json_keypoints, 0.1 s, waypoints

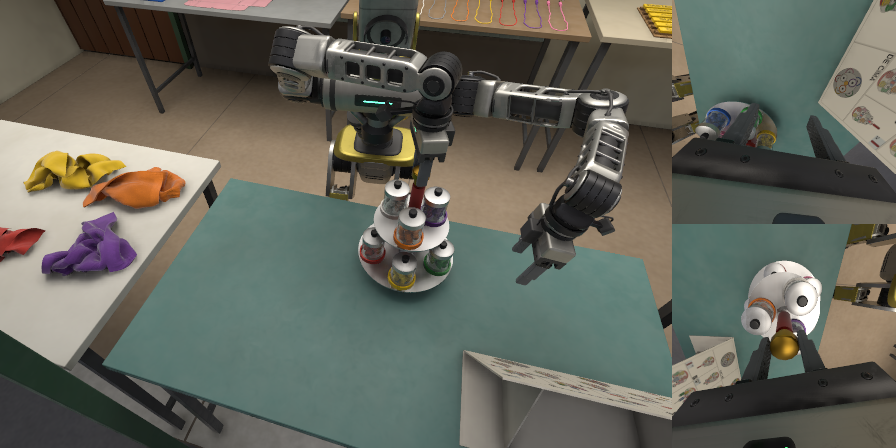R 369 114 315, 0 0 -100, -98 -20 0, 37. L 480 337 202, -1 -17 -99, 100 -3 -1, 68. Base. Camera 967 53 832, -64 -13 -76, -18 98 -2
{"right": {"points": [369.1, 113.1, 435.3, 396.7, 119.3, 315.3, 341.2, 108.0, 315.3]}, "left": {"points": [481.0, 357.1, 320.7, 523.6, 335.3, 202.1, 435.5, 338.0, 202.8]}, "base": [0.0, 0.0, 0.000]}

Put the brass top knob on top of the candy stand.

{"right": {"points": [369.5, 114.9, 435.4, 388.4, 100.5, 315.4, 350.9, 130.1, 315.4]}, "left": {"points": [481.1, 357.3, 320.8, 523.6, 335.4, 202.3, 435.5, 338.1, 203.0]}}
